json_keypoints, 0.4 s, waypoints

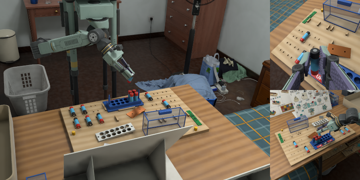R 680 53 180, 53 55 -65, 60 -78 -17, 17. Base. Camera 1818 -359 833, -79 31 -53, 34 94 4
{"arm": {"points": [616.2, -12.3, 257.3, 668.6, 67.9, 182.7, 691.1, 38.8, 176.6]}, "base": [0.0, 0.0, 0.000]}

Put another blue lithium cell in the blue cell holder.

{"arm": {"points": [625.3, -85.5, 178.0, 685.3, 12.7, 140.4, 709.9, -8.2, 138.9]}}
